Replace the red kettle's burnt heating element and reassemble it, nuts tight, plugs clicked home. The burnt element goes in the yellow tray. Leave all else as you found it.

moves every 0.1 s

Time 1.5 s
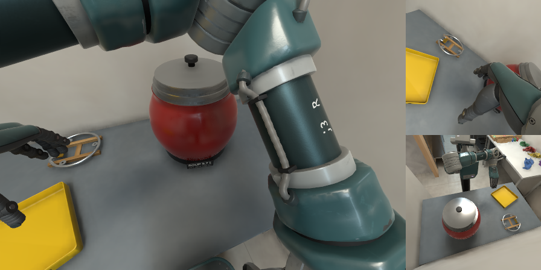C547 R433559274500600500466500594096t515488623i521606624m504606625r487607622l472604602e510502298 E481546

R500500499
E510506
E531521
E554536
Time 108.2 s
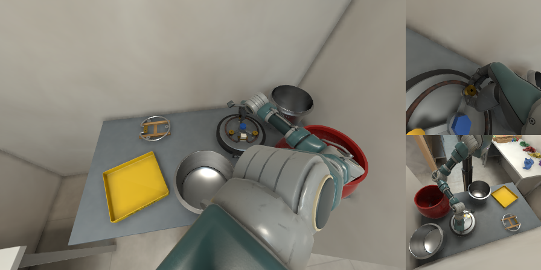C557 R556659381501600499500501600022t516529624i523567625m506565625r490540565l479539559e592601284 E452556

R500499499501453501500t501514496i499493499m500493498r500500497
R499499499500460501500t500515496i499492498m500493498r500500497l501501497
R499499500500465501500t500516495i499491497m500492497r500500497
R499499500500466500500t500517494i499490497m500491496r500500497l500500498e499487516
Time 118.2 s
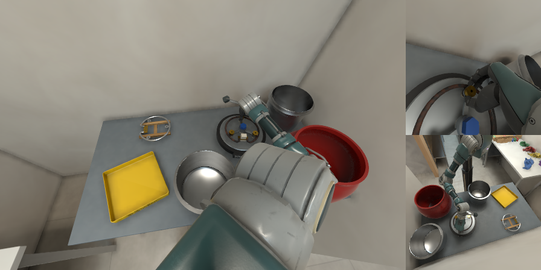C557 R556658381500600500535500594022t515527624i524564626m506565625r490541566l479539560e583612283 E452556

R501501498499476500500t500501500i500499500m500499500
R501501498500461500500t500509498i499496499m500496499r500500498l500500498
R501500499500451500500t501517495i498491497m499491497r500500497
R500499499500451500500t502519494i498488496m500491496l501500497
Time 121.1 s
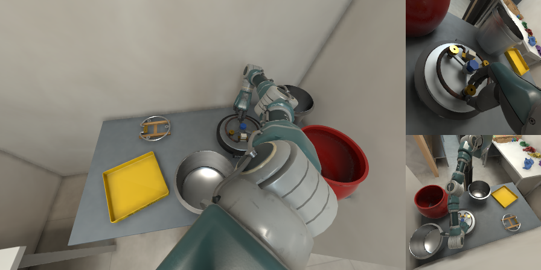C557 R555658382500600500461500408023t515529624i524567626m507566626r490542556l478541551e559587330 E452556

R501499498501525500500t500498500i500501500m500501500
R501499497500535500500t500496500i499502499m500502499
R501499497500541500500t500495500i499506499m500505499r500498502l501498502e533498482
R501498497501541500500m499505499r500499506l500498505
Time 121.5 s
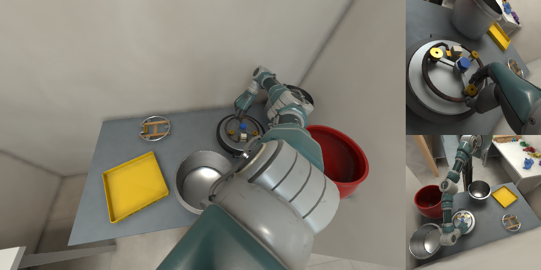C557 R555659382500600499422500437031t515525624i523572625m507570625r490540557l479540552e568587324 E452556

R500497497501540500500t500497501i500502500m499503500r500499505l500499504
R499498497500539500500i501499500l500500503
R499499498500539500500t500499500m500499500r500500502
R499500498501541500500r500500502l500500502
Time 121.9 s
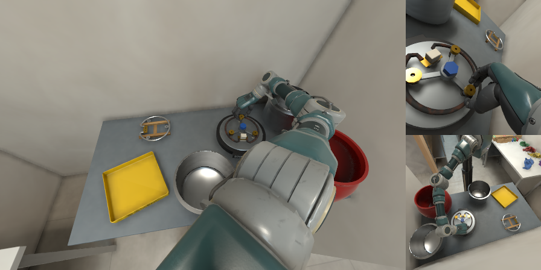C557 R555658382501600499401501487035t515522624i524572625m506572625r490540562l478539556e583584314 E452556

R500500497501542500500r500500502
R501499497501544501500r500500502l501500502
R500499497501546501500r500500502
R500500497500547500500r500500502l500500502
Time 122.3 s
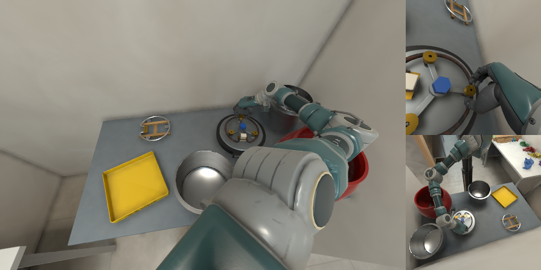C557 R556658381500600500413501549034t515522624i524572625m506571625r490540565l479539558e595585299 E452556

R499500498500544500500l500500502
R498500499500539500500e509496485
R498500499501537500500e502516480
R498500499501537500500e492540474
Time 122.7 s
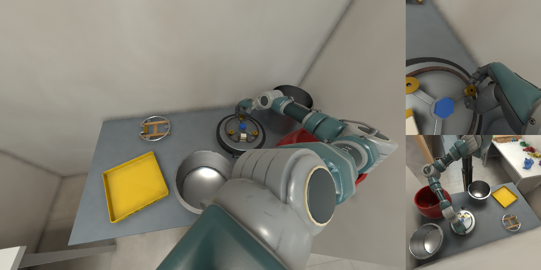C557 R556658381501600500451501587034t515522624i524572625m506571625r490540566l479539560e599584290 E452556

R499499498500539500500e485548476
R499499499500540500500i500499500
R500500500500546499500t500504500i500495500m500496500
R500500500500554499500i500495500
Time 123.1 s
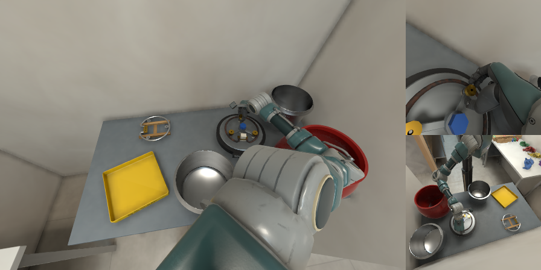C557 R555658381500600499509501600030t515524624i524569625m506569625r490540566l479539560e592602283 E452556

R499499500501544499500t500504500i500495500m500496500
R499499500501522499500t500503500i500495500m500496500
R500500499500499499500t500503500i500496500m500496500
R501500499499486499500t500501500m500496500
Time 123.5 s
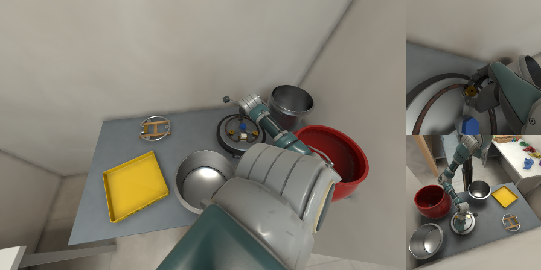C557 R555658381500600500533500594023t515527624i524565626m506565625r490540566l479539560e585611283 E452556

R501500499499471500500t501507499i499496499m500498499r500500499l500500499
R500501499499456500500t501515496i498492497m500495497r500500497l500500497
R500500498500450500500t502520493i498489496m500493496l501500497
R501500499501454501500t501518494m500493497r500500497
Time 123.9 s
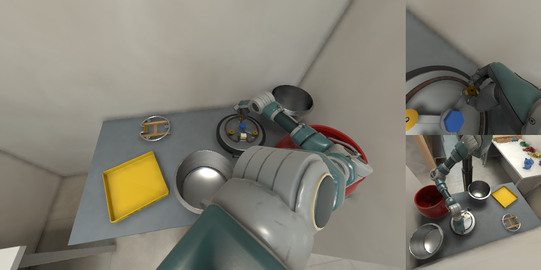C557 R555658381501600499476501597019t516530624i524565625m506563624r490540563l479539557e594598284 E452556

R500499499500460501500t501518494i498487496m500492497r500500497l501501498
R500499500500463500500l500500498
R500499500500462500500t500518494r500500497l500500498
R500499500500461500500r500500497l500500498
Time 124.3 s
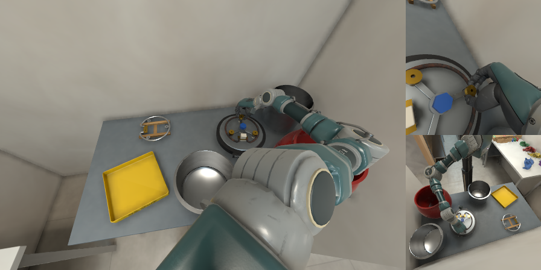C557 R556658381501600499430501571019t516530624i524565625m506563624r491540560l479540555e598587290 E452556

R500499500500460501500
R500499500500454501500i498487496m500493498r500501498l500501498
R499499500500447500500
R499499500500447500500
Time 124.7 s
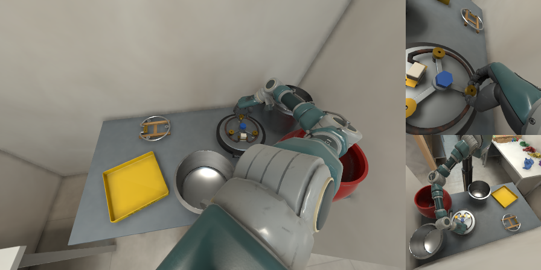C557 R555659382501600500401501513019t516530624i524564625m506563624r491541558l479541552e591589302 E452556

R500498500500453500500r499501499l500501498
R501498499500457500500
R501498499500459500500
R501498499500459500500t499518494r500502499
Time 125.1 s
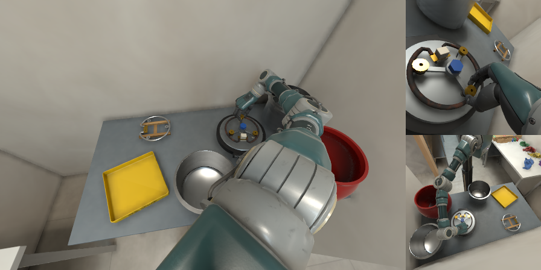C557 R555659382500600500411500455019t516530624i524565625m506563625r490541557l478542551e578587317 E452556

R501498499500458499500
R500498499500454499500
R500498499500450499500
R499498499500459499500
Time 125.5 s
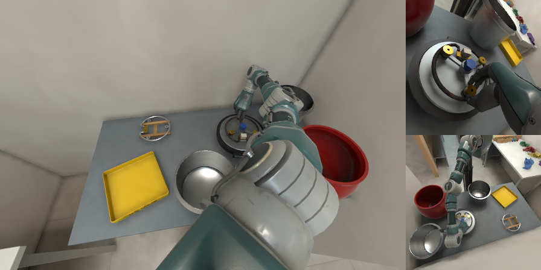C557 R555658382500600500456500410019t515531623i524565625m506564625r490543556l478542551e563587328 E452556

R500498499500478499500
R500498498500493500500
hold
Rt502517495i498486496m500490496
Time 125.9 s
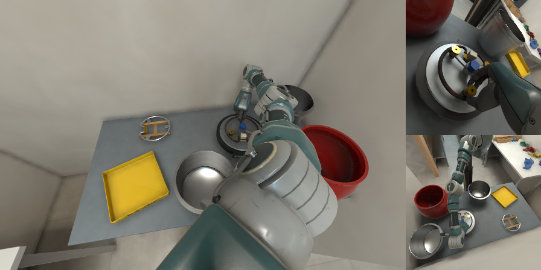C557 R555658382500600499467499406019t513531623i524565625m506564625r490543556l478542551e559586330 E452556

Rt501509498i499493498m500495498
R500498498501501499500t501500500i499500500m499500500
R500498498501506499500t500499500i500501500m500501500
R500498498500514500500t500499500i500502500m500501500
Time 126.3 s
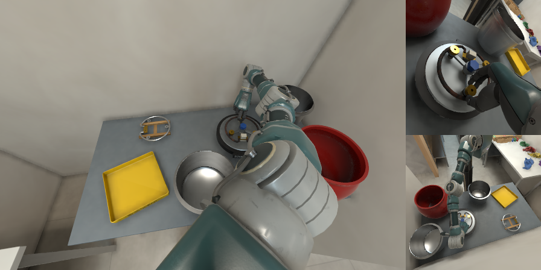C557 R555658382501600500462500408022t514529624i525567626m506566625r490543556l478542551e560587330 E452556

R501499498500525500500t500498500i500501500m500502500
R501499497501534500500t500497500i499502500m500502500
R501499496501540500500t500495500i499504499m500505500r500499504l500499503e535498481
R501498496501541500500t501495500e539495478
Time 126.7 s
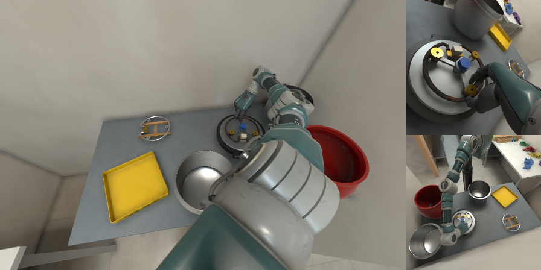C557 R556659382501600500423500436030t514525624i524571625m506570625r490542558l478541552e569587324 E452556

R500498497500540501500i500502500r500498507l501498506e536494477
R499498497501539501500t501498501r500500504l500499503
R499499498501539500500r500500503
R499499497500540500500r500500502l500500502
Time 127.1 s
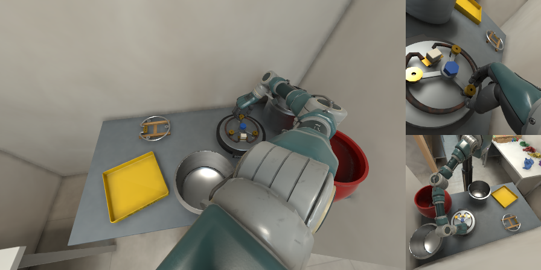C557 R556658382501600500401501486034t515522625i524572626m506572625r490542563l478540556e584583314 E452556

R499500497500542501500
R500499497501544501500r500500502
R500500497501546500500r500499501l501500502
R500499498501547500500r500499501
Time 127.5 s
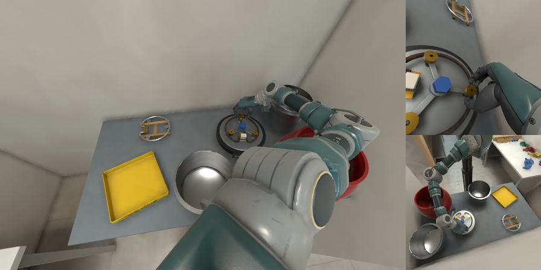C557 R556658381501600500412501547034t515523625i524572626m506572625r490541565l479539559e595583299 E452556

R499500498500543500500r500499501
R499500498500538500500e511490485
R498500499500535500500e504507485
R498499499501535500500e497531477
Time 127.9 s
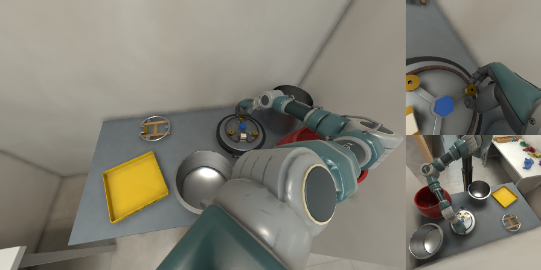C557 R556658381501600499448501586034t515523625i524572626m506572625r490540566l479539559e600581292 E452556

R499499499501537500500e489545476
R500499499501539500500
R500500499500542500500t500505500i500495500m500496500
R499500500500549499500t500506500i500494500m500495500
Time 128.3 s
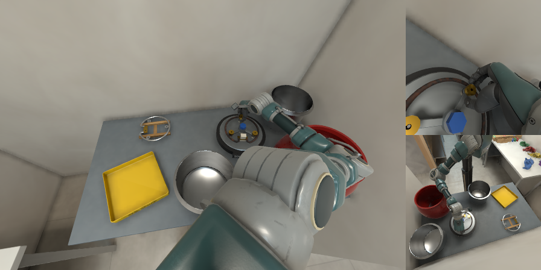C557 R556658381500600500502500600030t515525625i524569626m506570625r490540566l479539559e595598283 E452556

R499500500500550499500t500506500i500494500m500495500
R499499500501532499500t500505500i500494500m500495500
R500500499500508499500t500501500i500498500m500498500
R501500499499490499500t501509497i499495498m500497498r500500499l500500499
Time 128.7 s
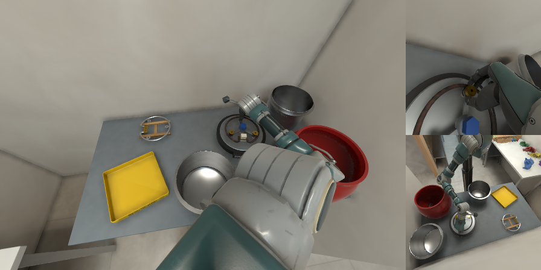C557 R555658381500600500536500593023t514528625i524565626m506565625r490540566l479539559e586609284 E452556

R501500499499477500500t502517494i498492497m500494497r500500497l500500497
R501500499500462500500t503522492i498490496m500492496
R501500499500452500500t502520493r500500497l501500497
R500499500500452500500t502520494i499488497m500493498r500500497l501501498
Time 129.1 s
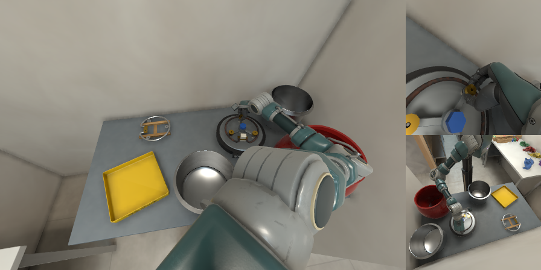C557 R556659381501600499491501600019t518531624i523566625m506563624r490540563l479540556e595598284 E452556

R499499500500458500500t498518494r500500497l501501498
R498499499500463501500t495518494i499485496m500496499r500500497l500500498
R498499499500464501500t492517494r500500497l500500498
R498499499500462500500
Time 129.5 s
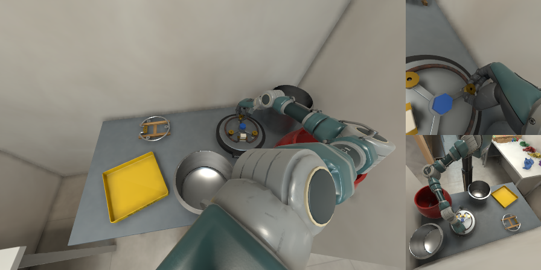C557 R556659381501600500436501577016t524532623i524567626m505559623r490540559l479540553e599585290 E452556

R497498499500461500500t488517494r500501498l500501498e485516515
R496498498500458500500t485517494i498484495m501500500
R495499496499450501500t492516494i498483495m501503501
R495499495499444500500t498514495i498482494r499501499l500501499
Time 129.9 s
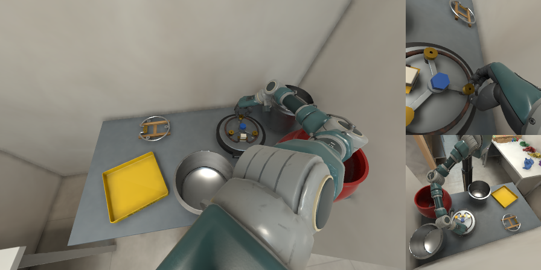C557 R556659382501600501403500525013t509535622i524566626m506559623r491541557l479541552e592589298 E452556

R497498494499447500500t505513496i498482495m500499500
R499498495499453500500t506517495r499501499
R501498494498456499500m500497499r500501499
R502498493498458499500t507512497i498488497m500497499r500502499
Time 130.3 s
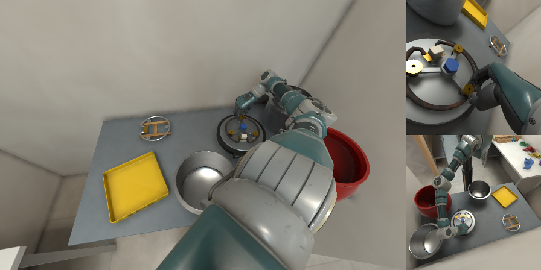C557 R555658382500600501408500462012t512534623i524565626m506557623r490542556l478542551e581587315 E452556

R503498493498459499500t504508498i499489497m501500500
R503499492498457499500t502504499i499491497m500503501
R503499492499452498500t500503500i500491498m500505502
R502499493499450498500t500502500i499491498m500506502r500500501l500499501
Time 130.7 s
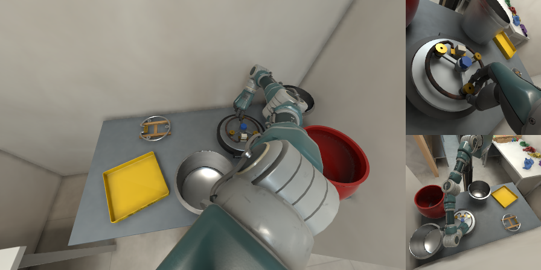C557 R555658382498600501447500415015t514532624i524568627m505556622r490543556l478542551e566587326 E452556

R503498494498465497500r500499502l500499502
R505498494499484497500t500501500i499492498r500499503
Rt501501500r500499503l501499503
Rr500499503
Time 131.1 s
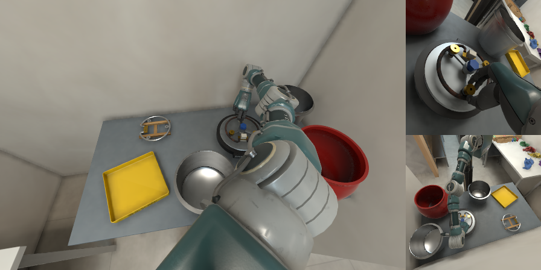C557 R555658382499600501467500406019t512531624i524568627m505562624r490542559l478540554e560587330 E452556

Ri500494499
Rt501501500i500498500r500500499l500500499
Rt500499500i500501500
Rm500501500
Rt500498500i499501500m500502500l500501499
Rt500497500i499502500m500503500
Rt500494500i500504499m500506500l500500501
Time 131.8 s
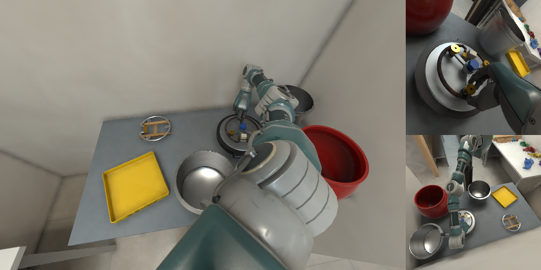C557 R555658382499600501467500406023t512530625i524570627m505564624r490542559l478541553e560586330 E452556

Rt501493500i500504499m501509501r500500502
Rt502495500i500501499m502509501l500500503
Rt502498500i500498500m502505501l500500503
Rm501499500r500500502l500500502
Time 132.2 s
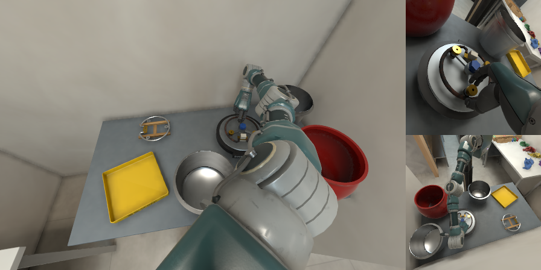C557 R555658382500600500467500406036t514523625i524573626m507575625r490542561l478541556e559586330 E452556

Rt501500500i500498500m500496500l500500502
Rr500500502
Rr500500502
Rr500500502
Rr500500502l501499501
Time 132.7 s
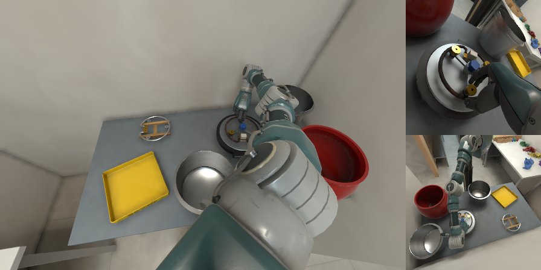C557 R555658382501600500467500406033t515523625i524571626m507571625r490541564l478541558e559586330 E452556

hold
Rr500499501
R499498495r500499501l501499501
hold
R500498495
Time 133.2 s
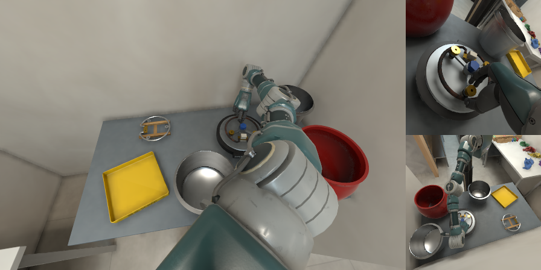C557 R555658381501600500467500406033t515523625i524571626m507571625r490540566l479539560e560587329 E452556

hold
hold
R499500497t500504500i500495500m500496500
Rt500505500i500493500m500495500
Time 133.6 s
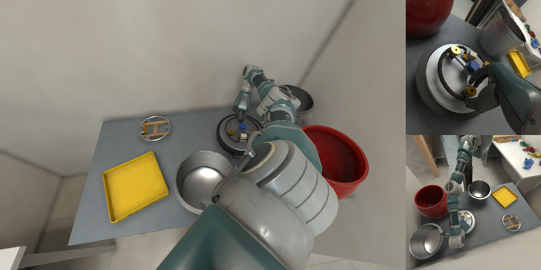C557 R555659381501600500467500406029t515525625i524568626m507569625r490540566l479539560e561587329 E452556

Rt500505500i500493500m500495500
Rt500505500m500495500
Rt500503499i500497499m500498499
Rt501509498i499494498m499496498r500500498l500500498
R500499497t501514496i499492497m499494497r500500497l500500497
Rt501515495i499492497r500500497l501500497
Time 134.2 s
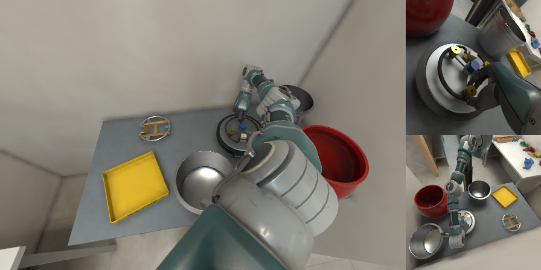C557 R555659381501600500467500406020t515529624i524564625m506565625r490540563l479539557e560587329 E452556

Rt501515495i499491497m500492497r500500497l501501497
Rt501515496i498490498r500500497
Rr500500497l500500498
R500495497t501516495i498490497r500500497l500500498
R500492497t501517495l500500498
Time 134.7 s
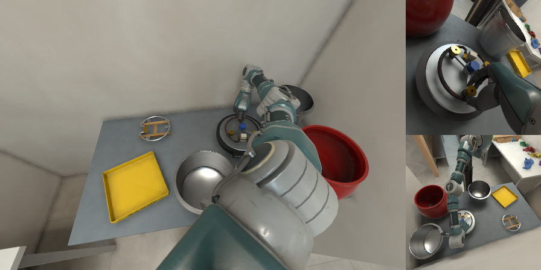C557 R555659381501600500467500406020t515529624i524563626m506564625r490540560l479540555e561587329 E452556

R499489497t502519494i498490496m500491497r500501497l500501498
R499486497t502521493i498489496m500490496l500501498
hold
Rr499501499l500501499
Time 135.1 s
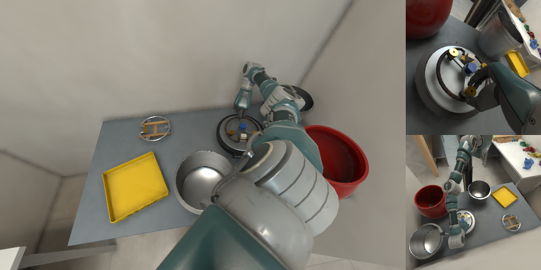C557 R555655381501600500467500406019t515530624i524563625m507564625r491541557l479541552e563585328 E452556

R500500497
hold
Rt501520493r500502499
hold
